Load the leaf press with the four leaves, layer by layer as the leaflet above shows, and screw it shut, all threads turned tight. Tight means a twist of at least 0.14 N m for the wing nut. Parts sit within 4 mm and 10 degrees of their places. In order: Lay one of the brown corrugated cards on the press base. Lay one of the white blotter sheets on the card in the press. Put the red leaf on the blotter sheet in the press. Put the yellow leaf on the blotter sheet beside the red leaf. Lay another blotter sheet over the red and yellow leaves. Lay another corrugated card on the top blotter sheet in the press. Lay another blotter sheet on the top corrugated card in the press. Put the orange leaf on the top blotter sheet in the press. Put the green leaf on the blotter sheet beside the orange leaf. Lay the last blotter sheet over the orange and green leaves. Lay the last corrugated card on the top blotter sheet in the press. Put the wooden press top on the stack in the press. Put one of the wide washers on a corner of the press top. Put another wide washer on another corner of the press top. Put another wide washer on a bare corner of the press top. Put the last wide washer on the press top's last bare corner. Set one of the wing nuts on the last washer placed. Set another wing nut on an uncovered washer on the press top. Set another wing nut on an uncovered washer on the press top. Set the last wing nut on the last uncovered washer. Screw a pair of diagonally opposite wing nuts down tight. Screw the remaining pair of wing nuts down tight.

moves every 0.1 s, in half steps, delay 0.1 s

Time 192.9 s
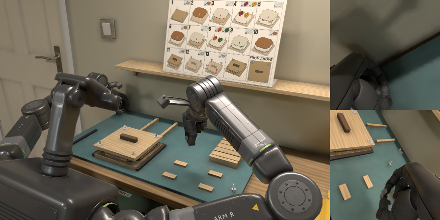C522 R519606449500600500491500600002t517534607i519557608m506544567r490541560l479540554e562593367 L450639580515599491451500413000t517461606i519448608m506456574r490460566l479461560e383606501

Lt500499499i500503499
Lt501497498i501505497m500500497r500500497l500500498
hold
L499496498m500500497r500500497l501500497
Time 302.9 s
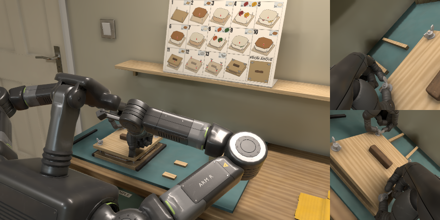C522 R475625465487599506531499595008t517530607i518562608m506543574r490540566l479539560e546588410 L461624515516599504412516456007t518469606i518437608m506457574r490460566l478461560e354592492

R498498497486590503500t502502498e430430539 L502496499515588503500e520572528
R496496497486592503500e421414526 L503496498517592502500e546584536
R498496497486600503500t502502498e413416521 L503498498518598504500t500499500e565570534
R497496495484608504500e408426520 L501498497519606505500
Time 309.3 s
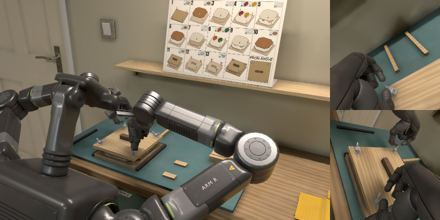C522 R474619466488599505458490590006t517532606i518562608m506543574r490540566l479539560e554593399 L461619515517598504466510406006t517468606i518437608m506457574r490460566l478461560e366592496

R497498499513394495500e496628562 L500498496482394496500e589444496
R497500499513390495500 L500500496480390497500e593428482
R497508499515384494500e461572570 L499508494477386497500e596418467
R496514497515386494500e452550570 L499512494479386496500e591422458
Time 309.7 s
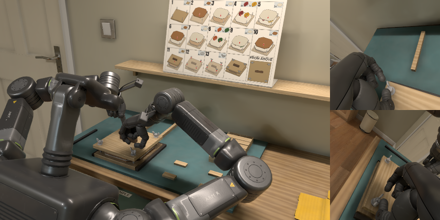C522 R474619466488599505407487533006t517532606i518562608m506543574r490540566l479539560e551613412 L461619514518598504542496409006t517468606i518437608m506457574r490460566l478461560e384578492

R496526497510422497500e466538549 L498522497487422498500e563460474
R498528501506468499500 L499526498496468500500e531494494
R499520498 L496520497
hold
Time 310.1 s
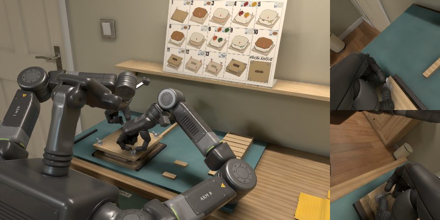C522 R474624466487599505401487498006t517532606i518562608m506543574r490540566l479539560e547618417 L461624514517598504571491430006t517468606i518437608m506457574r490460566l478461560e392573489

R499500498
hold
hold
hold
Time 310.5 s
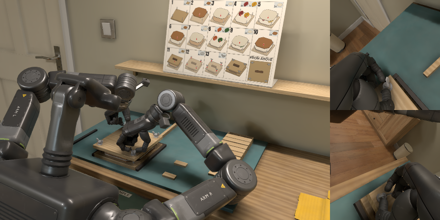C522 R474625466487599505401487498006t517532606i518562608m506543574r490540566l479539560e547619417 L461625514517598504571491430006t517468606i518437608m506457574r490460566l478461560e392573489

R501498497494548501500 L500498500510548501500
R503498498487596505500 L501498502518594504500e427512509
R503496496485612506500e546462431 L499496498519612505500
R501496497487608505500 L499496498519608505500
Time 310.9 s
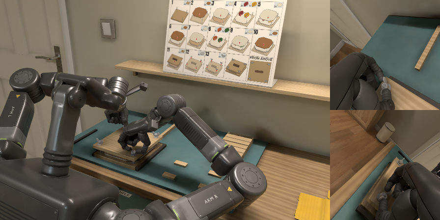C522 R474625466488599505414487549007t517532606i518563608m506543574r490540566l479539560e554614408 L461625514517599504527500404007t518468606i518437608m506457574r490460566l478461560e380575490

R501498497487604505500e517438461 L500498500518604504500i500501500e407540506
R500498496488602507500 L500498500518602504500t499500500
R500498496488600507500t501500500 L500496500518600504500
R498498497488596507500 L500498500517596502500e434552501
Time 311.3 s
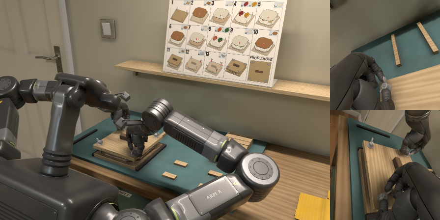C522 R475625466487599505470492595007t517531606i518562608m506543574r490540566l479539560e555602403 L461625515516599505455512411007t517468606i518437608m506457574r490460566l478461560e362584492

R498498497489594504500 L500498500515592503500i500502499
R498496497489592504500e450430542 L500496500515590503500
R497496495489588504500e443426541 L502496499515588503500
R497496495487588505500t502501499 L502496499517586502500i500502499e505552518
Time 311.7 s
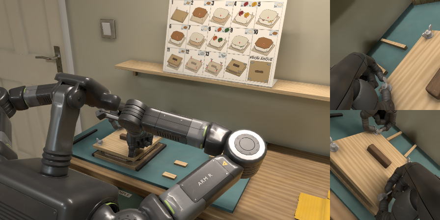C522 R475625465487599506534499594007t516531607i518562608m506543574r490540566l479539560e546588410 L461625515517599504411517458007t517469606i518437608m506457574r490460566l478461560e354593492

R495498496486590503500e429430540 L502496499518588504500e527574531
R496500497486594503500t503501499e419418527 L502500499518594504500e551586538
R496498497486602503500e411412518 L502498499519602505500
R498496497485612506500e410434523 L502498499519610505500e589534528
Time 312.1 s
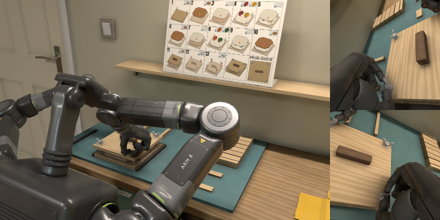C522 R474625465487599506585508552007t517531606i518562608m506543574r490540566l479539560e530572415 L462625515517598504404515524006t518469606i518438608m506457574r490460566l478461560e362606498

R496496497483618507500e410448523 L503498496522618506500
R496498497481620506500e415460520 L504500495522620506500
R496496497489578504500e439468507 L504496495515578506500
R498492497500488500500t501501500 L503492496499488503500
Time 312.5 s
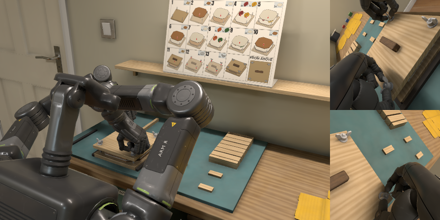C522 R474625465488599506597513480007t518531606i518562608m506543574r490540566l479539560e514562418 L462625515518598503446507584006t518469606i518438607m506457574r490460566l478461560e382607502

R500486496510414497500 L498484497487414498500t499500500
R502476495513384495500 L495474498482384496500i500499500e399494483
R503472496515384494500t499500500 L496472497481384495500e409478478
R503476498513392495500 L498476497481392495500e429470476
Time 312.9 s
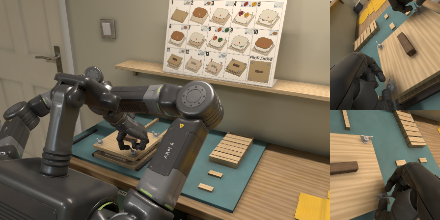C522 R474621465487599505587509549006t519532606i518562608m506543574r490540566l479539560e526563410 L461621515516599505405514528006t517469606i518438607m506457574r490460566l478461560e364606499

R503482501513398495500 L501482497483398494500
R503490501513402495500 L499490498484402495500
R503496501511404496500 L498496497484406495500
R502498499511404496500 L498498497483404494500
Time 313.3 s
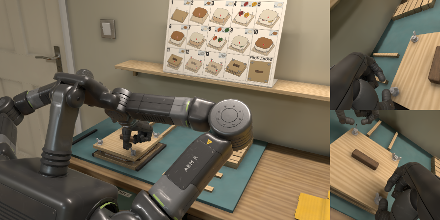C522 R474619465487599504533500595006t518532606i518562608m506543574r490540566l479539560e543574402 L461619515516599505411517457007t517469606i518437608m506457574r490460566l478461560e357600495

R500498500513400495500 L500498496483400494500e530456499
R500500500514398497500 L500498496482396496500
R500498500514398497500 L500496496482396496500
R500498500514400497500e523600521 L500496496482398496500e580446503
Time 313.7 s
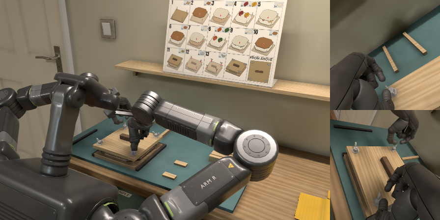C522 R474619466487599504462491592006t518532606i518562608m506543574r490540566l479539560e554591398 L461619515517598504463510408007t517469606i518437608m506457574r490460566l478461560e365591495

R498498501515396494500e501630559 L500498496481396495500e587442495
R498500501515390494500e476634584 L500498496481390495500e595446490
R497506499515384494500 L500506496479384496500e600438478
R497516499515382494500 L500514496478384498500e599436467
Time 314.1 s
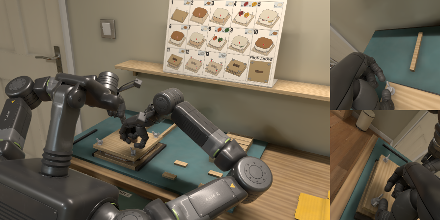C522 R474619466487599505408487537006t518532606i518562608m506543574r490540566l479539560e551614412 L461620514518598504539497408007t517469606i518437608m506457574r490460566l478461560e383579493

R496520497511414496500 L499518494486416499500e574454472
R496528497 L498526497493462499500e532488491
R499522498497526499500e514520483 L497522499503524501500e482506505
R502510499490580503500e537502452 L498510501514580504500e438518512
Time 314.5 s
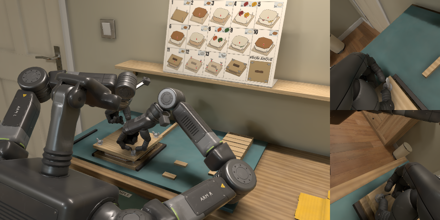C522 R474624466487599505401487508006t518532606i518562608m506543574r490540566l479539560e548619416 L461625514517598504565492424007t517469606i518437608m506457574r490460566l478461560e390573490

R503500496487606505500 L497500499518606504500e415530516
R500496496487608505500 L499494498518608504500
R501498497487604505500 L499496498518606504500i500501500
R501498497488604507500 L500498500520606503500e411548504
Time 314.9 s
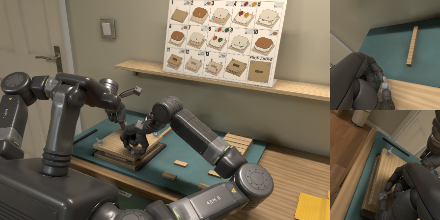C522 R475625466488599504434489575007t517531606i518563608m506543574r490540566l479539560e555612405 L461625514517599504494505400007t517469606i518436608m506457574r490460566l478461560e372580492

R498498497488604507500 L500498500520602503500
R498498497487602505500 L500496500518598504500
R498498497487600505500 L500496500518598504500t500499500i500502499
R498496497489594504500e455430542 L500496500518594504500e465540499
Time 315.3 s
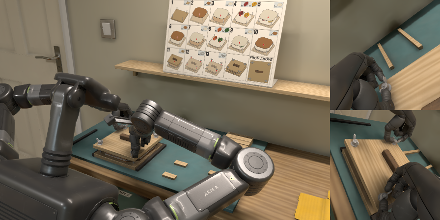C522 R475625465487599505501495600007t517531607i518562608m506543574r490540566l479539560e551600408 L461625515517599504430515430007t517469607i518437608m506457574r490460566l478461560e357590492

R498496497489590504500e446426542 L502496499517590502500
R498496497488588502500e439424539 L503494498515586503500i500502499e504548516
R495498496486590503500e430406526 L503496501516588505500e527572528
R495496496486592503500e419390511 L503496498518592504500i500502499e549580534
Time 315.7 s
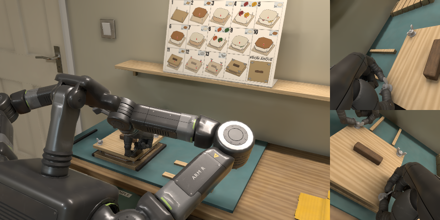C522 R474625465487599505561504579006t516531606i518562608m506543574r490540566l479539560e539583415 L462625515516599504402517487007t518469607i518438608m506457574r490460566l478461560e356601495

R498496497487600505500t502500499e414408514 L501498497518598504500t500500499
R498498497484610504500e408428520 L501500497519608505500e587536529
R498498497482616505500e410446523 L503498496522616506500
R496496497482620505500t502501500e412456520 L504500495522620506500
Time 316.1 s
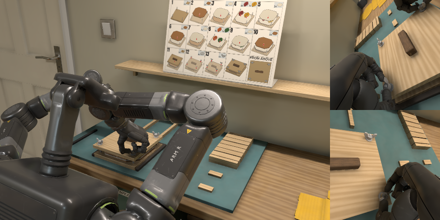C522 R474625465487599505598512515007t517531606i518562608m506543574r490540566l479539560e522566418 L462625515517598504421511560007t518469606i518437608m506457574r490460566l478461560e372609501

R497494499489586504500t502501500 L503496496516586505500
R499492498500498500500e492488493 L501494497500496500500t499499500
R503490496508432498500e530496476 L499490498489432497500
R500486496510426497500t502501500 L496486497489426497500i500500501
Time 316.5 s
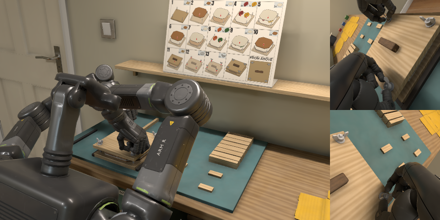C522 R474624465487599505599513503006t519531606i518562608m506543574r490540566l479539560e517562416 L462624515517598504429510569006t517469606i518439607m506457574r490460566l478461560e376609501

R500486496505446497500t500501500e534512488 L499486498492446498500i500499500
R502488499503460498500t499500500e531516494 L502488499494460497500
R502490499503462498500 L500488500494462497500
R501488497506462499500 L499486498495462498500
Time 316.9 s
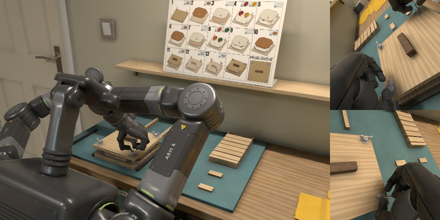C522 R474622465487599505592510537006t518532606i518562608m506543574r490540566l479539560e524564414 L462622515517598504410514541006t517468606i518438607m506457574r490460566l478461560e368608500

R501486497506454499500 L498486497492454498500
R503486498510432497500 L498486497489432497500e457480485
R502486499511412496500 L498486497485412497500e455470482
R503488496513404495500 L498486497484404495500e465468483
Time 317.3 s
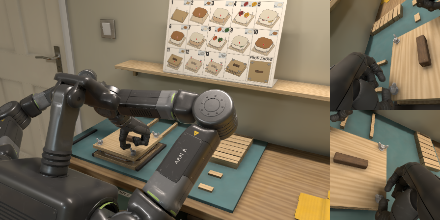C522 R474619465487599505566505575006t518532606i518562608m506543574r490540566l479539560e535568408 L461620515516599505402517495006t517468606i518438607m506457574r490460566l478461560e359604497

R502494499513404495500 L498492497483404494500e484468488
R503498501513402495500 L498498497483402494500
R501498502513400495500e565578465 L500500496481400495500e523456496
R500496500513398495500 L502496495481398495500
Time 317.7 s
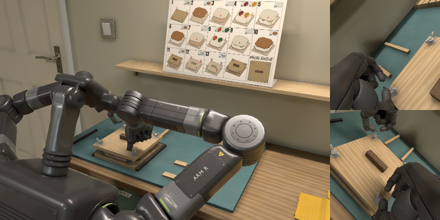C522 R474619466488599505501495600006t518532606i518562608m506543574r490540566l479539560e549582400 L461619515517598504430515431006t517468606i518438607m506457574r490460566l478461560e359597495

R500498500514398497500 L500496496482398496500e566448504
R500500500512400498500e525598516 L499498498482400496500
R498498501513396495500e506626552 L499498498482396496500
R498498501515390494500e485620571 L500500496481390495500e598452495
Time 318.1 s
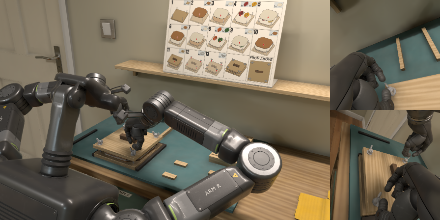C522 R474619466488599505434488574006t518532606i518562608m506543574r490540566l479539560e555602403 L461619515518598504495505400006t517468606i518438607m506457574r490460566l478461560e373586495

R498506501515384494500 L502506495479386496500e600432478
R496512497515380494500 L501512493477382497500e598422463
R495520496514406497500 L499516494483406498500e577442466
R496528497508452498500 L498526497492450498500e543476483
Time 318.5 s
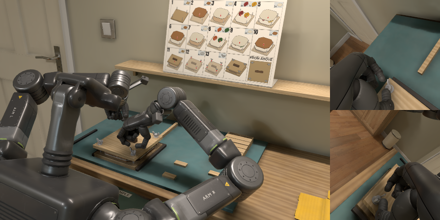C522 R474621466487599505401487505006t518532606i518562608m506543574r490540566l479539560e548616416 L461622514517598504566492425006t517468606i518438607m506457574r490460566l478461560e391573490

R497524499502486499500 L499524498e514496497
R499512498
R499502498
L499500498
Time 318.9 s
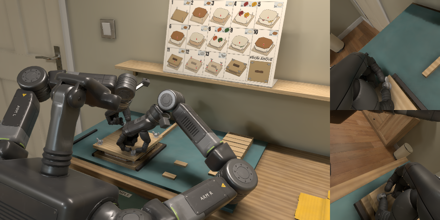C522 R474625466487599505401487499006t518532606i518562608m506543574r490540566l479539560e547618417 L461625514518598505571491430006t517468606i518438607m506457574r490460566l478461560e392572489

hold
hold
R501498497494548501500 L500496500508548502500
R502498499488596502500 L498496501516594505500
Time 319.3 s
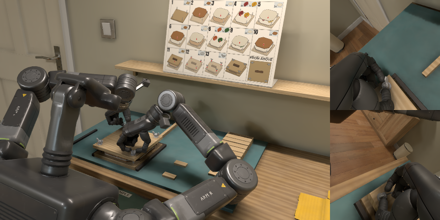C522 R474625466487599504401487510006t518532606i518562608m506543574r490540566l479539560e549618415 L461625514517598504562492422006t517468606i518438607m506457574r490460566l478461560e390573489

R503496496487614505500 L496496500519612505500e406520509
R501496497490608506500e532448443 L497496499519606505500
R501496497488602507500 L500498500519602505500i500501500
R501498497488602507500 L500498500518602504500t500501500e412550506
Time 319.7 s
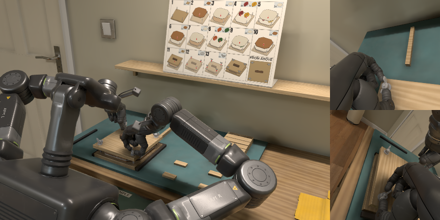C522 R474625466488599505439489578007t518531607i518563608m506543574r490540566l479539560e556608403 L461625515516599504489506401006t518468606i518437608m506457574r490460566l478461560e370578491

R501498497487600505500 L500498500517598502500
R500496496487598505500 L500496500517596502500e431550500
R499496498490594506500t500500499 L500498500515592503500
R499496498490590506500e454432537 L502496499516590505500i500502499
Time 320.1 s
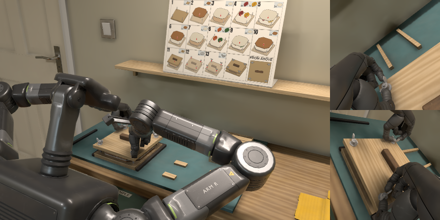C522 R475625466487599505504495600007t517531607i518562608m506543574r490540566l479539560e551595406 L461625515516599504428515432007t518469606i518437608m506457574r490460566l478461560e356588491

R498496497489588504500t500501499 L502496499517588502500
R500496496489588504500e436430541 L503494498517588502500t499499500e502552520
R498498497487590505500t500502499e429430538 L502496499516588505500e527572531
R498496497487594505500t501502499e422426528 L503498498516592505500e553586537
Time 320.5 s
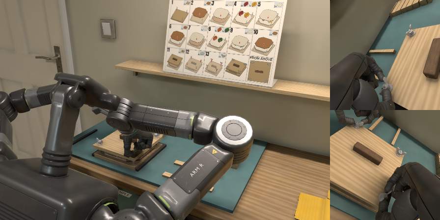C522 R474625465487599506562504579008t517530607i518562608m506543574r490540566l479539560e539580414 L461625515516599504402517489007t518469606i518437608m506457574r490460566l478461560e356599495

R498496497485600506500e412418520 L503498498518600504500t500499500i500502499
R498498497483610507500t502503498e409432522 L503498498521610504500
R497496495483618507500e409446522 L503496496522616506500
R496498497483622507500e417466524 L504498495522620506500
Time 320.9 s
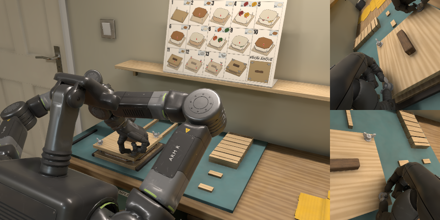C522 R474625465487599506599512512007t517531607i518562608m506543574r490540566l479539560e521566418 L462625515517598504422511562006t518469607i518438608m506457574r490460566l478461560e372607500

R496494497489578504500e442470507 L503496496514578504500
R501490497500486500500 L501492497500488500500
R500484496510412497500 L498484497488414500500i500499500
R502476495514384497500 L496476497482384496500
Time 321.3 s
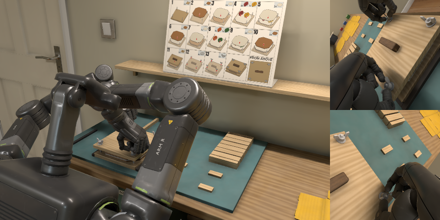C522 R474624465488599505599512508005t518533605i518562608m506543574r490540566l479539560e518561416 L462624515517598504425510566006t518468607i518438607m506457574r490460566l478461560e374607501

R502472499514384497500t500500501 L499472498481384495500
R504476500513394495500t500499501 L499476498481392495500
R503484501513402495500 L499482498483400494500e449466478
R502490499513404495500e578550459 L498488497485404494500
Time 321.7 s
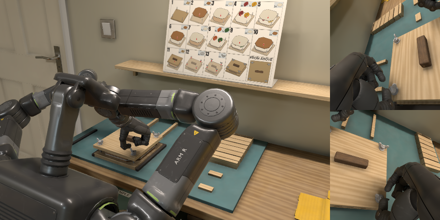C522 R474619465487599505564505576006t518532606i518562608m506543574r490540566l479539560e535568407 L462620515516599504402517492006t518468606i518438607m506457574r490460566l478461560e359603496

R502494499513404495500e576560460 L497494495484406495500
R501496497513404495500 L499496494483404494500
R500500500511404496500 L498498497483402494500
R501500502511402496500 L501498497484402495500
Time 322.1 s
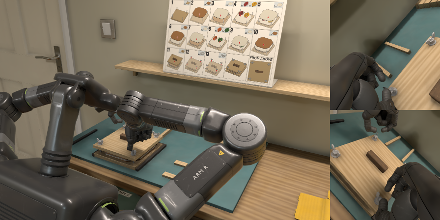C522 R474619465488599505500495600006t518532606i518562608m506543574r490540566l479539560e549582399 L461619515517598504431515429006t518468606i518438607m506457574r490460566l478461560e358595494

R501498502513402495500e542576485 L501498497482402496500
R500498500514402497500e527592512 L500498496482400496500e576452505
R497498499513396495500e509628552 L498496497482396496500e588444497
R497500499513390495500e482640581 L500496496482392496500
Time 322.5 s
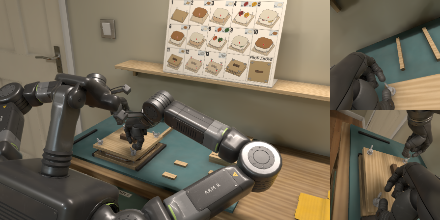C522 R474619466488599505434488574006t518532606i518562608m506543574r490540566l479539560e555602403 L461619515518598504495505400006t518468606i518438607m506457574r490460566l478461560e373585495

R498506501515386494500 L500506496479386496500e603444483
R497512499515382494500e451566576 L500514496477382497500e601434468
R496520497513406495500e455542559 L499518494483406498500e578446468
R496528497506450499500e475532530 L500524496493450499500e544480484
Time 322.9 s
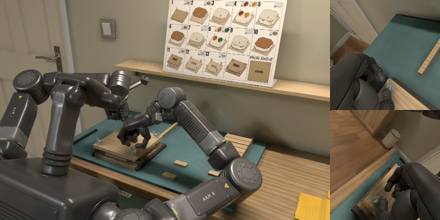C522 R474622466487599505401487505006t518532606i518562608m506543574r490540566l479539560e547618417 L461622514517598504566492425006t518468606i518438607m506457574r490460566l478461560e391573489

R499524498500512500500e509516488 L497522499503512501500e494502501
R499512498492570502500e537496452 L497512499511570503500
R501502497487604505500 L497500499516604505500e415528516
R500496496487608505500 L499496498519608505500
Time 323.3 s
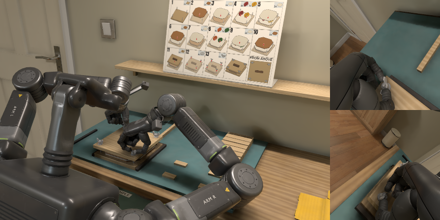C522 R474625466487599505410487541006t517532607i518562608m506543574r490540566l479539560e552617410 L461625514517599504536498407006t518468607i518437608m506457574r490460566l478461560e382574490

R501498497487606505500 L498498501518606504500t499501500i500501500
R501496497487604505500 L500496500518604504500e407546506
R500496496487604505500 L500498500518604504500
R500496496489602504500 L499498498518602504500e428550499
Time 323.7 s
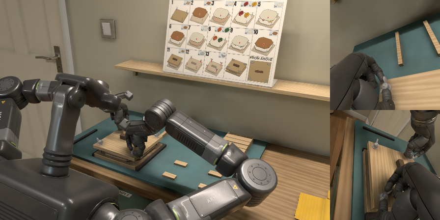C522 R475625466487599504462491592007t517531607i518562608m506543574r490540566l479539560e555606405 L461625515516599504462510408007t518469607i518437608m506457574r490460566l478461560e364584492

R498498497489600504500 L500498500517600502500i500502499
R498496497489596504500 L502496499517594502500
R498496497489592504500t501500499e448430543 L502496499515588503500
R498496497489588504500e441422538 L502494499515586503500
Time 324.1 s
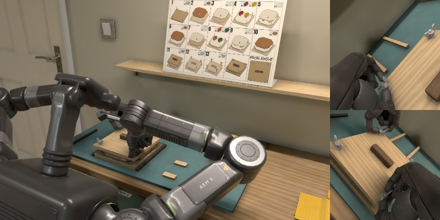C522 R474625465486599505530500595007t517531607i518562608m506543574r490540566l479539560e547593412 L461625515516599504413516454007t517469607i518437608m506457574r490460566l478461560e355593492

R498496497488588502500e430402523 L503494498515588503500t500499500e517562522
R498498497488592502500e421392515 L503498498518592504500e544588537
R498494497488598502500e413400512 L502496499518598504500i500502499e564574535
R498498497484608504500e408424520 L501502497519606505500t500499499
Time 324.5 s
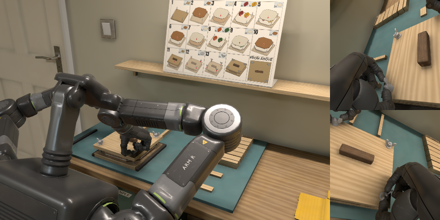C522 R474625465487599505582508557007t517531606i518562608m506543574r490540566l479539560e532573415 L462625515516599505403515519007t518469607i518438608m506457574r490460566l478461560e362607498

R499496498482616505500e408444524 L503498498519616505500
R498496497484620504500e416458522 L504496495522618506500
R498496497487600505500e433470515 L503498494518598504500
R501490497498516501500 L501492497504516500500
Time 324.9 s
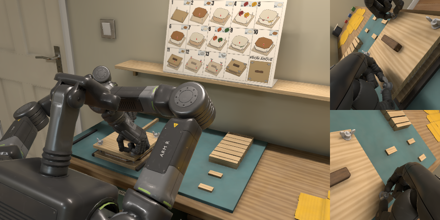C522 R474625465487599505597514480007t517531606i518563608m506543574r490540566l479539560e515563419 L462625515517598504445506583007t518469606i518438607m506457574r490460566l478461560e382607501

R503486496510430497500 L499488498490432499500t499499500
R503478496515388494500 L496478497482388496500i500499500
R501472497515382494500 L496472497481382495500
R502476499515390494500 L497474499483388494500e424480479
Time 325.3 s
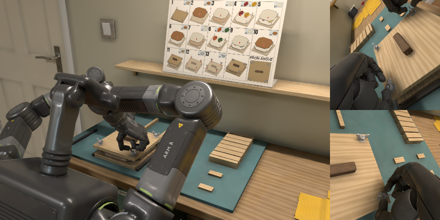C522 R474622465487599505590510543007t518531606i518562608m506543574r490540566l479539560e525564412 L461622515516599504407513534006t517468606i518438607m506457574r490460566l478461560e366607499

R504482500513396495500 L499480498483396494500e442466478
R504488500513400495500 L499486498483402494500
R502492499513402495500 L500492496483404494500
R500498500513402495500 L500498496483402494500
